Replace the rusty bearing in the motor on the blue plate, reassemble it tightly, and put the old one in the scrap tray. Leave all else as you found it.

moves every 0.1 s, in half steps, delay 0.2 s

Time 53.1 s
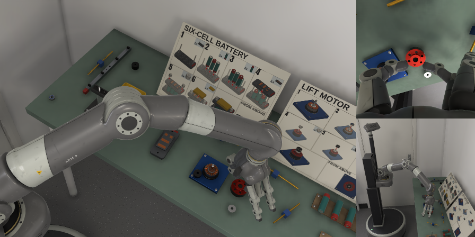C555 R578781387500600500549500413033t500471658i530623659m500527660r470624657e484680377

R417442543499560502500
R414452546499560502500
R435500533499544502500
R469562516499522502500
R492592505500508504500
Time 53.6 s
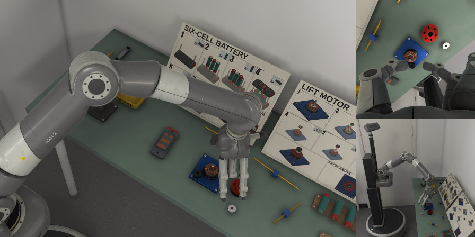C555 R559767398501600501504501400033t500471658i530624657m500527660r470624657e465665387

R499582502
R498554499500500500500
R498536499
R500520500
hold
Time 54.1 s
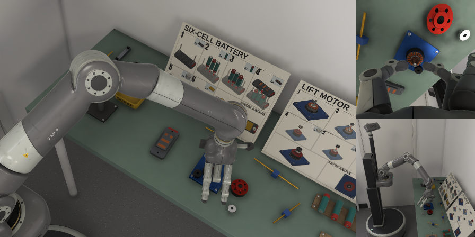C555 R557786399499600500498500400033t500471658i530624657m500527660r470624657e470673391

hold
Rt500502500m500498500
Rt500505500m500495500
Rm500495500
Rt500504500m500495500
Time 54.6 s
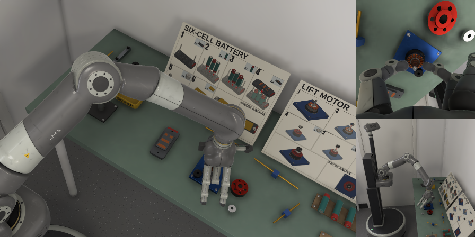C555 R557788399500600500498500400029t500472658i530624657m500525660r470624657e470673391

Rt500503500m500495500
Rt500503500m500495500
Rt500503500m500495500
Rt500504500m500495500
Rt500504500m500495500
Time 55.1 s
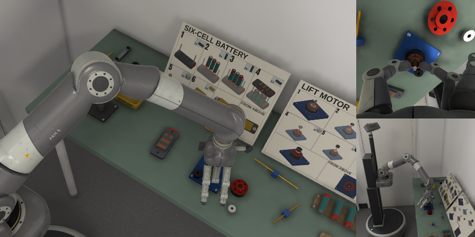C555 R557788399500600500498500400017t500477658i530624657m500517660r470624657e470673391

Rt500500499m500498499
Rt500502497i500497503m500495496r500498501
Ri500494505r500497503
Rt500504498i500493506m500493497r500495504
Rt500505498i500493505r500493506
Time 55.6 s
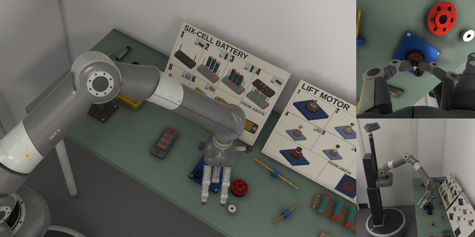C555 R557788399500600500498500400014t500478658i530622659m500516660r470622659e470673391

Ri500493505m500492497
Rt500506498i500493505m500491497r500494504
R500496500i500494504m500490496
R500488500t500506497i500495504m500489495r500496503
R500472500t500507496i500495503m500489494r500493504
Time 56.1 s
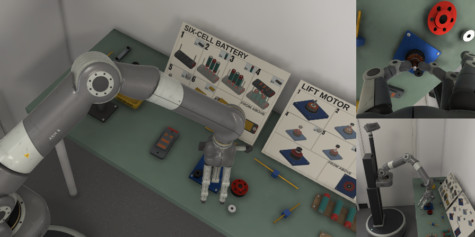C555 R557788399500600500498500400014t500479658i530611667m500516661r470613666e470673391

R500454500
R499432502t500508496i500496502m500487493r500495503
R496414502i500496502r500495503
R478414521500494500500t500509495i500495503m500486492r500495503
R452428548500486500500i500495503m500485492r500495503
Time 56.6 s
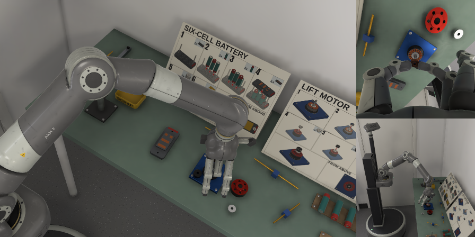C555 R557773399500600500498500400014t500478659i530605671m500516661r470605671e465666389

R430450572499482502500t500510495i500495502m500484491r500495502
R421470581499480502500t500510494i500496502r500495502
R417482583499478502500i500496502r500496502
R416484585499478502500
R418486586499478502500i500497501r500497501
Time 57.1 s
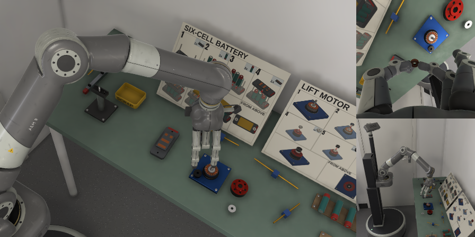C555 R539760417500600501514501401014t500478659i530598675m500515661r470598675e450656391

R419488584500478500500
R418492581500480500500
R417498583499480502500
R418506586499478502500
R419510584500478500500
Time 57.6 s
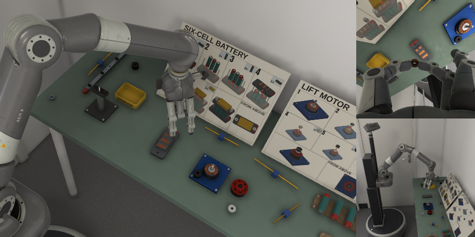C555 R516757441500600500534500406014t500478659i530595676m500515661r470594676e436652395

R417512583502478501500
R417512583502478501500
R419516584500478500500
R419520584500480500500
R432536569502484501500
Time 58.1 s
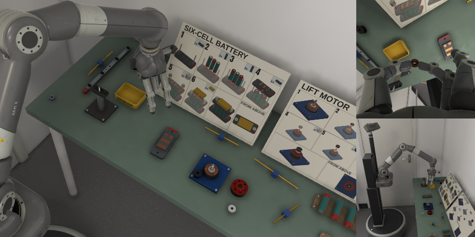C555 R493761464500600500553500415014t500478659i530595676m500515661r470594676e426655402

R451554550502488501500
R474558527502492501500
R490548508
R500528500
R501510498
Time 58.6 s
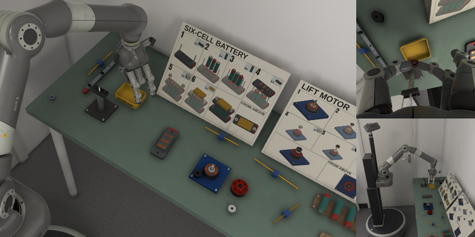C555 R482773476500600500562500421014t500478659i530595676m500515661r470594676e424662409

R501502498
hold
hold
hold
R499520497
R498542496
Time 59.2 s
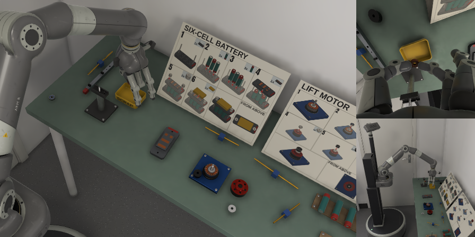C555 R482775476500600500562501421014t500478659i530595676m500515661r470594676e424662409

R498558496
R500560496
R499550497
R501536498
R500518500
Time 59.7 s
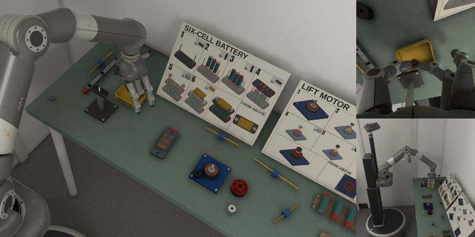C555 R482788475500600500562500421014t500478659i530595676m500515661r470594676e425668413

hold
hold
Rt500508496m500487493
Rt500503499m500495498
Rt500499500m500501500
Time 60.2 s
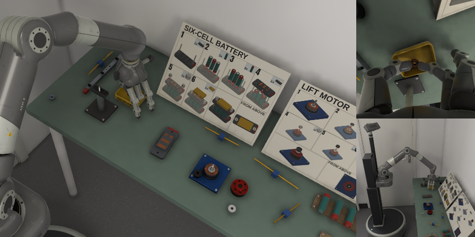C555 R482791475500600500562501421014t500478659i530595676m500515661r470594676e426669413

Rt500498500m500502500
Rt500496500m500504500
Rt500493500i500509496m500509500r500509496
Rt500494499i500516492m500509499r500519490
Rt500497499i500517490r500517490
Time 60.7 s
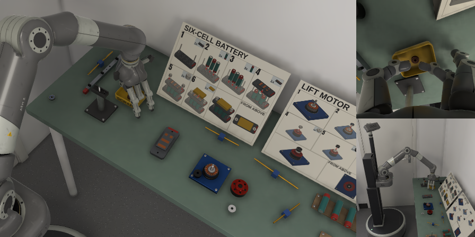C555 R482791475500600500562501421022t500475659i530597675m500520661r470597675e426669413

Ri500516489r500516490
Ri500514490r500512491
R500496500r500509493
R500482500i500506495r500504496
R500462500r500503497
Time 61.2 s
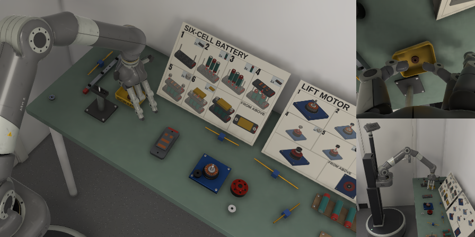C555 R482791475500600500562501421031t500472658i530622659m500526660r470619662e426669413

R501438498i500502498r500503497
R500420500r500503497
R500406500r500503497
R494400499498502499500r500503497
R467412496497514501500
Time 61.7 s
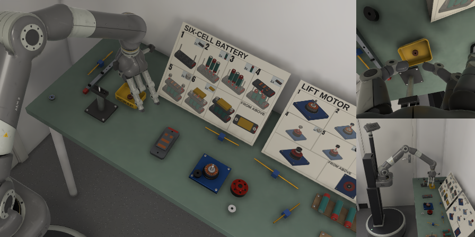C555 R482773475500600501562501421031t500472658i530624657m500526660r470617663e423661408

R436434494499528502500
R411464493500540500500
R396486491498546499500r500506495
R390496489497548501500
R392498488499548502500
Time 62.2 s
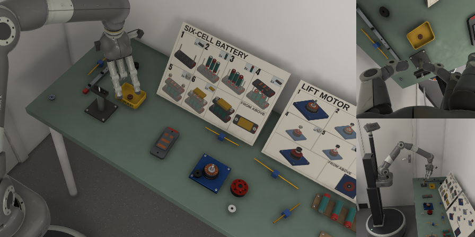C555 R463758474501600501537501407031t500472658i530624657m500526660r470616664e409651399

R392500488499548502500r500505496
R392504488497546501500r500505496
R391510490497546501500r500505496
R392512488500548500500r500504496
R393512487500548500500
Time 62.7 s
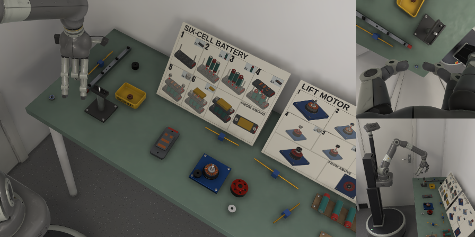C555 R433759471500600500491500400031t500472658i530624657m500526660r470622659e391647392

R400518488499544502500r500503497
R424550494499532502500r500505496
R455582496500520500500
R480590498r500502498
R497582498
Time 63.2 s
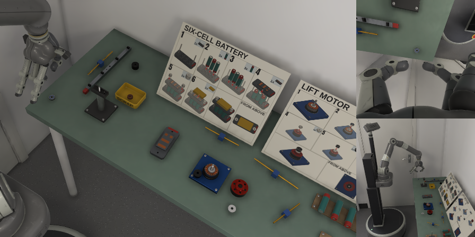C555 R410770469500600500457501410031t500472658i530624657m500526660r470625657e376650391

R503562499
R503544499
R500522500500500500500
hold
hold
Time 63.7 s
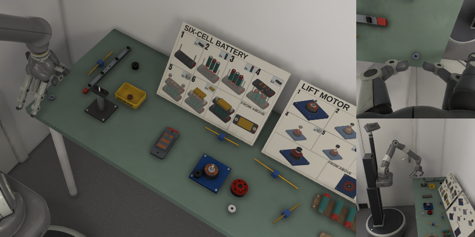C555 R409785469500600500456500410031t500472658i530624657m500526660r470625657e374657397

hold
R499516497
R497534498
R497548498
R498550499
R500540500
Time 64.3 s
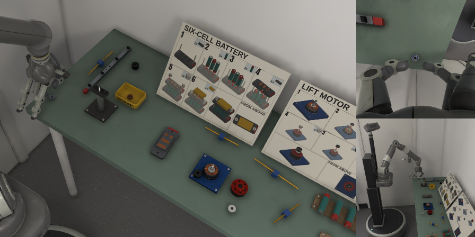C555 R409792468500600500456500410031t500472658i530624657m500526660r470625657e373660400

R500526500
R501512498
hold
hold
Rt500505500m500496500
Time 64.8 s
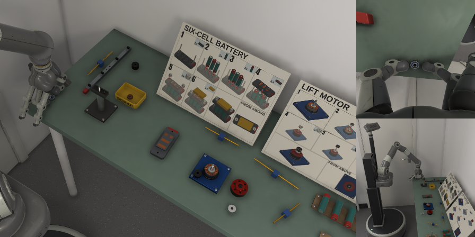C555 R409798468500600500456500410031t500472658i530624657m500526660r470625657e373664403

hold
Rm500496500
Rt500503500m500496500
R500500500t500503500m500496500
Rt500503500m500496500
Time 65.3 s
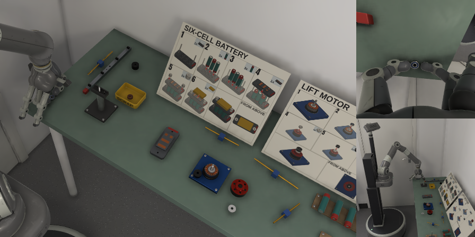C555 R409798468500600500456500410022t500476658i530624657m500521660r470625657e373663403

Rt500503500m500496500
Rt500500499m500498499
Rt500501499i500496503m500496498r500496504
Rt500503499i500494505m500495498r500494505
Rt500503499i500494505
Ri500495504r500496503
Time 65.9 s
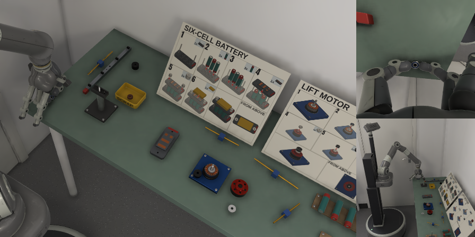C555 R409798468500600500456500410017t500478658i530622659m500518659r470623658e373663403

Ri500496503r500496503
Rt500503499i500497503r500496503
Ri500498502
R500498500
R500492500i500501499r500499501
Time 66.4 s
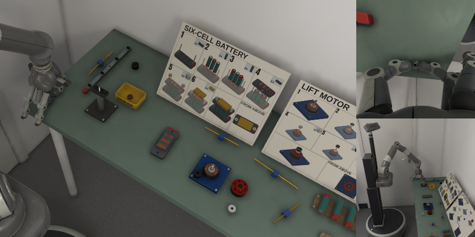C555 R409798468500600500456500410016t500478658i530616664m500517659r470616664e373663403

R500482500i500501499
R500472500t500503499i500499500m500495499
R500456500t500504498i500498502m500495498r500498501
R500434500i500496502m500494497r500497502
R501414498t500505498i500496503m500493497r500496502
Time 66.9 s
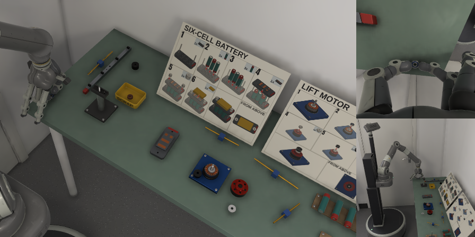C555 R409793468500600500456500410014t500479658i530615665m500516660r470615665e373660400

R501398498t500506497i500498501m500492496r500496503
R519394493499498502500i500496502m500491496r500496503
R544404482499496502500t500507496i500496503m500490495r500496503
R571426468498494499500i500495503m500489495r500496502
R590454459498494499500t500508496i500495503m500488494
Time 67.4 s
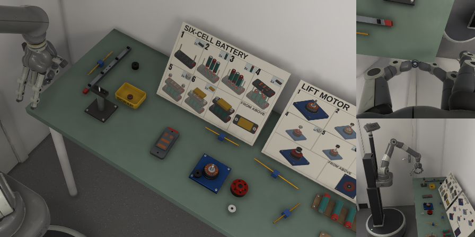C555 R412767467500600501457501410014t500479658i530609669m500516660r470609669e378647387

R601474454498492499500r500497502
R606484452498492499500t500509495i500496502m500487493r500496502
R606484452498492499500i500495502m500486493r500495503
R605484454500492500500t500510495i500495503m500485492r500495502
R605486451500492500500i500496502r500495502
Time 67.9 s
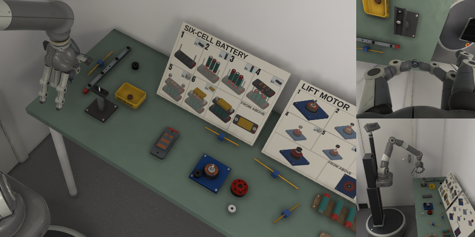C555 R437757455500600500464501407014t500479658i530603672m500516660r470603672e391640382

R605486451498492499500i500496502r500495502
R603486453498492499500
R603486453500492500500t500511494i500497501r500498501
R606488452500492500500
R606492452498492499500
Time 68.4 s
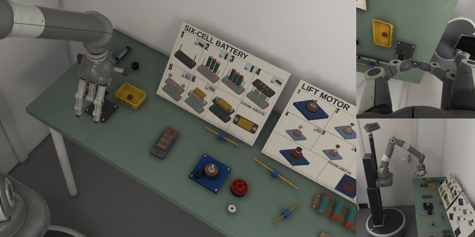C555 R466753441500600500472500404013t500479659i530597675m500516660r470596675e404638381

R605502454499492497500
R603510453501492498500
R605514451500492500500
R605516451500492500500
R603518453501492498500
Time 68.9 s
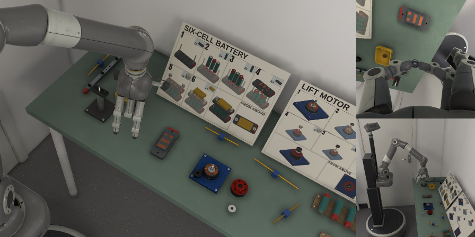C555 R498754426499600500481500402013t500480659i530595676m500516660r470596676e419641386

R603520453501492498500
R603520453501492498500
R603520453501492498500
R602520452501492498500
R603520453499492497500
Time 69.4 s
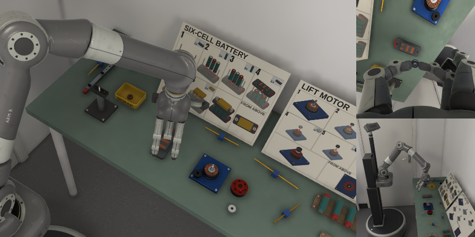C555 R524759414499600500488500401013t500480659i530595676m500516660r470596676e440650390

R602524455501492498500
R600530455501492498500
R582542461501494498500
R554560477501496498500
R527562491
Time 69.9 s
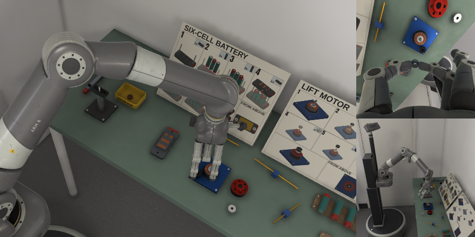C555 R552766401499600499496499400013t500480659i530595676m500516660r470596676e462663389

R508550498
R499530502
R497512501
hold
hold
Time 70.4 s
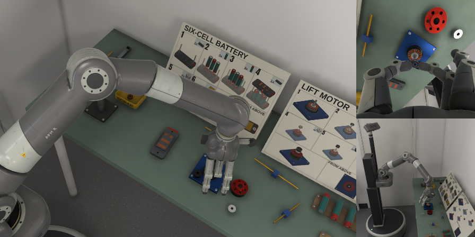C555 R557779399499600500497500400013t500480659i530595676m500516660r470596676e468669390

R502504501
R502508501
R500508500
R500506500
R499506502
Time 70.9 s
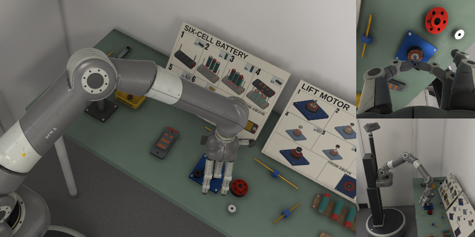C555 R557780399500600500497500400013t500480659i530595676m500516660r470596676e468670390

hold
R499502502
hold
hold
R498500499
hold
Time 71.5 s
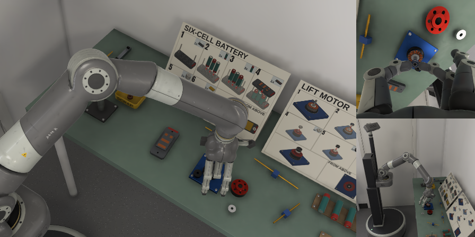C555 R557781399500600500497500400013t500480659i530595676m500516660r470596676e468670390

R499500497
R501500498
hold
hold
R502500501
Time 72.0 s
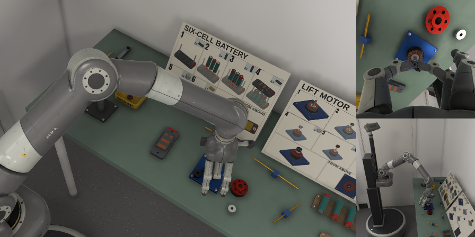C555 R557781399500600500497500400013t500480659i530595676m500516660r470596676e468670390

hold
R499500502
hold
hold
R500504500
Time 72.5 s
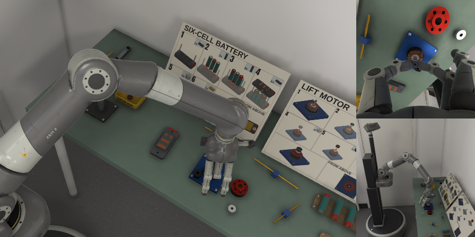C555 R557781399500600500497500400013t500480659i530595676m500516660r470596676e468670390

R500506500
hold
hold
hold
R500510500
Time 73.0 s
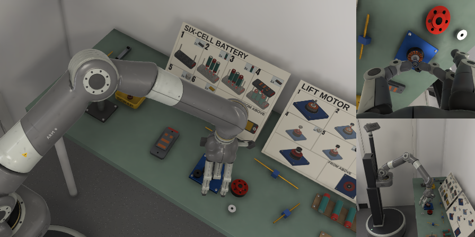C555 R557782399500600500497500400013t500480659i530595676m500516660r470596676e468671391

R500522500
R500524500
R500520500
R500514500
R500512500
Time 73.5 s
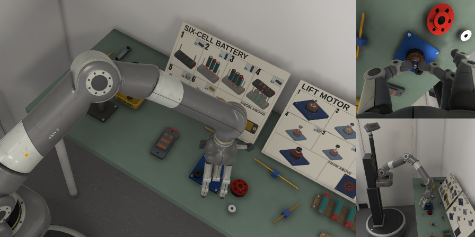C555 R557786399500600500497500400013t500480659i530595676m500516660r470596676e469673391

hold
R500502500
hold
hold
Rt500506497m500492497
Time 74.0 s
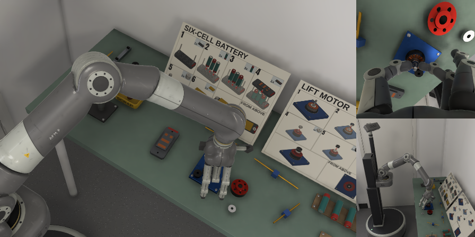C555 R557788399500600500497500400013t500480659i530595676m500516660r470596676e470674391

Rt500500499m500499500
Rt500498500m500501500
Rt500497500m500503500
Rt500496500m500505500
Rt500492500i500508496m500509500r500508496
Rt500491500i500519490m500510500r500516491
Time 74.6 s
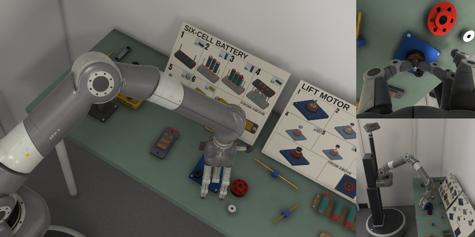C555 R557788399500600500497500400017t500478658i530595676m500518660r470596676e470674391

Rt500494500i500520488m500507500r500517490
Ri500518488r500515490
Ri500512491r500512492
Ri500508494r500509493
Rr500506495
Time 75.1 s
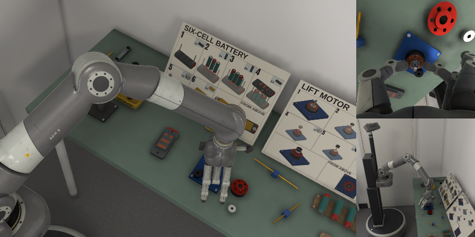C555 R557788399500600500497500400035t500470658i530618662m500528660r470615664e470674391

R500492500i500502498r500503497
R500476500r500503497
R498454499i500501499
R498436499500498500500i500503497r500503497
R514434492500488500500r500503497
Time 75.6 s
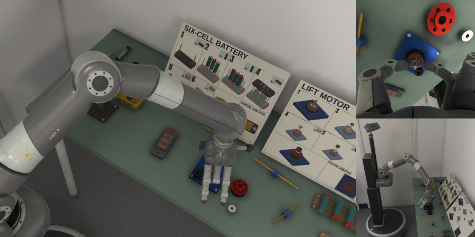C555 R557785399500600500497500400036t500469658i530622659m500528660r470620661e468671391

R544448478500470500500r500503497
R568474464500452500500r500506494
R580502457500442500500
R579518459500442500500
R569524463500450500500
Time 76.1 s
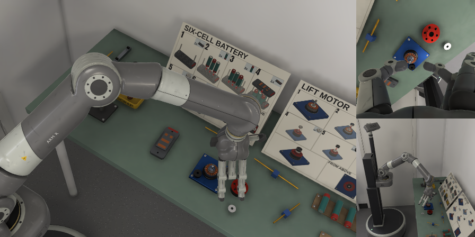C555 R568772393500600500525500403036t500469658i530622659m500528660r470618663e477672382

R549528473500466500500
R523532488503484499500
R505526499501494498500
hold
hold
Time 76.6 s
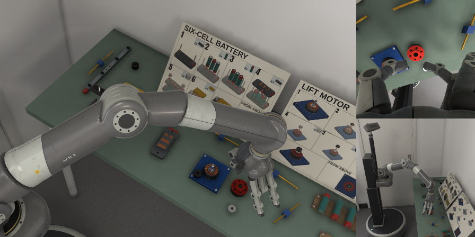C555 R581779386499600500555501417036t500469658i530622659m500528660r470619662e487683375

hold
R500500500
R500504500
R501516498
R501530498
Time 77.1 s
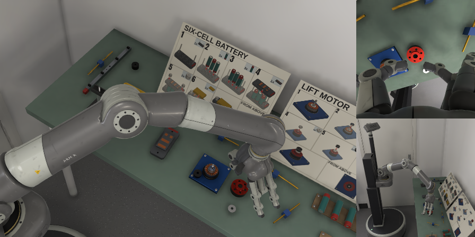C555 R581780386500600500556500417036t500469658i530622659m500528660r470619662e487683375

R500540500
R500542500
R500536500
R500524500
R500510500
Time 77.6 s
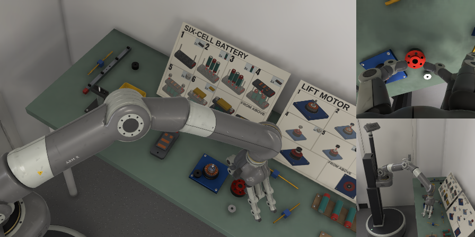C555 R581791386500600500556500417036t500469658i530622659m500528660r470619662e489687376

hold
hold
Rt500509500i500502498m500491500
Rt500501499m500498499
Rt500504498i500501499m500494497r500504497
Rt500505500i500503497m500495500r500506495
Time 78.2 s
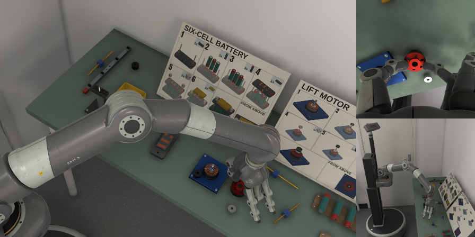C555 R581791386500600500556500417027t500473658i530621660m500524660r470619662e489688376

Rt500509500m500496501
Rt500497500m500497501
Rt500500498i500503497m500495497r500500499
Rt500503497i500499500m500489494r500496504
Rt500509495i500495504m500486492r500493506
